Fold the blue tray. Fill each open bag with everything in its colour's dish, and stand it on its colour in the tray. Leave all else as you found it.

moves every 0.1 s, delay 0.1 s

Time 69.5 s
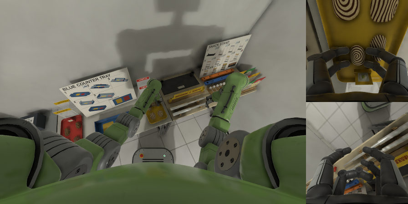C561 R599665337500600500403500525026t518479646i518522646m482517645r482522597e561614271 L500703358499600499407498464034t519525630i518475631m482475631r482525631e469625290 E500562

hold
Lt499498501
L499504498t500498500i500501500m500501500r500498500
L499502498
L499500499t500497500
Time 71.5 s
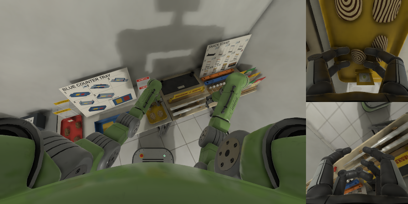C561 R599665337499600500403500525026t518479646i518522646m482517645r482522597e561614271 L501703358499600499407499463031t518523630i518476631m482476631r482524630e469625290 E500562

L498500498t500504501i500498500m500498500r500502500
L499497499
L499494499i500499500r500501500
L499492500
L499493499t500499499
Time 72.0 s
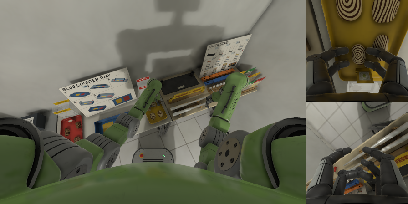C561 R599665337500600500403500525026t518479646i518522646m482517645r482522597e561614270 L501702358500600500407500463036t518527631i518474631m482474631r482526631e469625289 E500562

L499493499
L500495499
hold
L499499499
hold
Lt500499500i500501500m500501500r500499500
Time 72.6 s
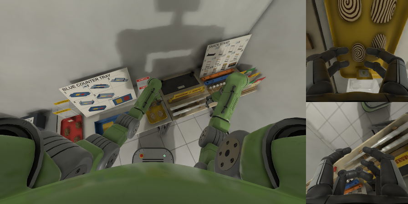C561 R599665337499600500403500525026t518479646i518522646m482517645r482522597e561614271 L501700358500600500407500463036t518526630i518474631m482474631r482526631e469625289 E500562

L499502498500497500500i500502499m500502499r500498499
L498504496500494500500i500501500m500501500r500499500
L497506496501493500500t500499500i500502500m500502500r500498500
L497505497501494500500t500497499i500505499m500505499r500495499
L498505498t500500501i500500501m500500501r500500501
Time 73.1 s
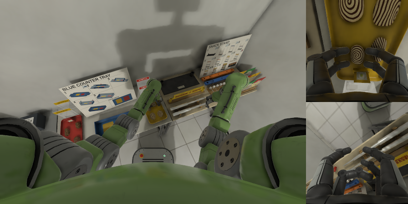C561 R599665337499600500403500525026t518479646i518522646m482517645r482522597e561614271 L500702357500600500410500456033t518525630i518476630m482476630r482524630e468626288 E500562

L499505498t500500501i500499500m500499500r500501500
L499504499
L500503499i500499500m500499500r500501500
L499503499t500500499
L499503499500500499500t500499499
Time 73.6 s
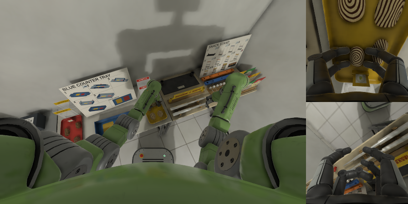C561 R599665337499600500403500525026t518479646i518522646m482517645r482522597e561614271 L500703357499600500411499455033t518525631i518476630m482476630r482524630e468626288 E500562

hold
hold
Lt500495500i500504500m500504500r500497500
Li500505500m500505500r500495500
Li500505500m500505500
Lt500497500i500505500m500505500r500495500
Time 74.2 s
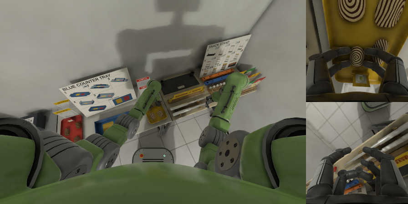C561 R599665337499600500403500525026t518479646i518522646m482517645r482522597e561614271 L500703357500600500411499455025t518521630i518480630m482479630r482521630e469626289 E500562

Lt500497501i500501500m500500501r500500501
Li500500499m500499500
Lt500502500i500501499m500501499
Lt500500499i500505498m500505498r500496499
Lt500498498i500507498m500507498r500494498
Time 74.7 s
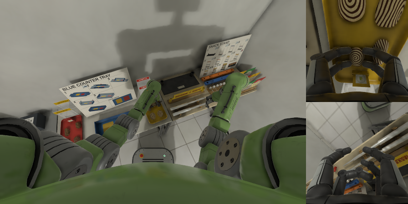C561 R599665337500600500403500525026t518479646i518522646m482517645r482522597e561614271 L500704357500600500411500455023t518519631i518480631m482480630r482521630e468626288 E500562

hold
Lt500498499
hold
hold
Li500506497r500495499
hold
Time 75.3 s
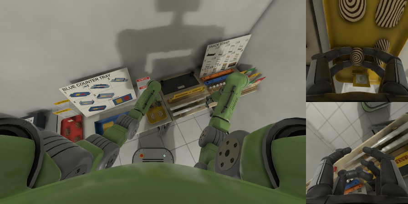C561 R599665337500600500403500525026t518479646i518522646m482517645r482522597e561614271 L500704357500600500411500455021t518519630i518481631m482481631r482520629e468626288 E500562

L498500498
L498497498
L499493498
L499488499m500505497
L499483499
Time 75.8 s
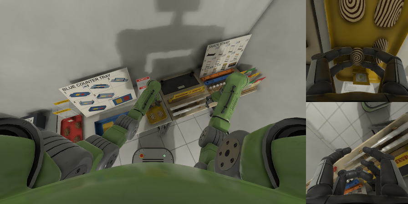C561 R599665337500600500403500525026t518479646i518522646m482517645r482522597e561614270 L500701357500600500411500455022t518520630i518482630m482483631r482519629e468626287 E500562

L499483499r500498500
L500490499
hold
L499499500
hold
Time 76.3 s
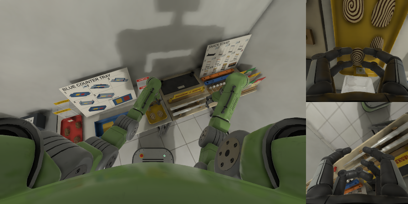C561 R599665337499600500403500525026t518479646i518522646m482517645r482522597e561614271 L500697357500600500411500455022t518520631i518482630m482483630r482519630e468625287 E500562

L499499499
hold
L497490498
L493477497i500504499
L485463495e492500493
L476453493
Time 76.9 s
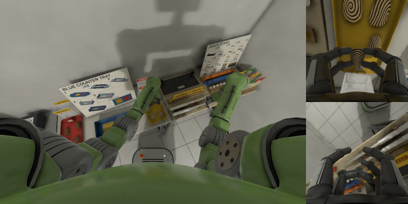C561 R599665337499600500403500525026t518479646i518522646m482517645r482522597e561614270 L499692356500600500411500455021t518520630i518482630m482483630r482519630e467625286 E500562

L459460494499503500500t500496499i500503500m500504499r500497500
L441477495499506500500
L430492494499506501500
L426497493499506501500
L427497489499504501500
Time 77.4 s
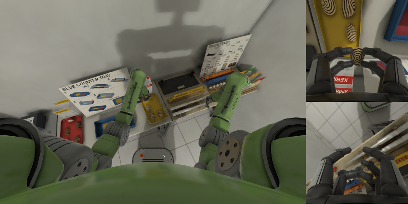C561 R599664337499600500403499525026t518479646i518522646m482517645r482522597e561614271 L475676354501600501408501461019t518519631i518484630m482484630r482518630e457625279 E500562

L428496484500503501500
L429495478
Re500499501 L431494475e485506485
L431493475e486504488
L431493475e486501492
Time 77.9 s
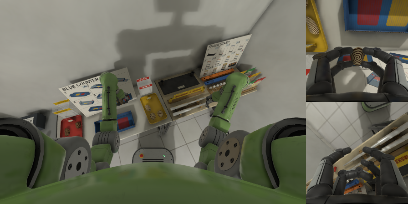C561 R599664337499600500403499525026t518479646i518522646m482517645r482522597e561613271 L438673345501600501406501465019t518519631i518484630m482484630r482518630e448628270 E500562

L431493475t500496497i500504499m500505497e486499495
Re500499501 L431494474e484501500
L431493475
L431492474
L431492474
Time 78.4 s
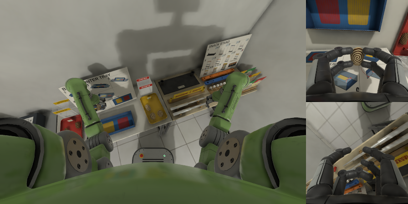C561 R599664337499600500403500525026t518479646i518522646m482517645r482522597e561612271 L399669331501600501406501465019t518519631i518484630m482484630r482518630e437627268 E500562

L431493474
L431493476
L431492478
L433493490
L437495506
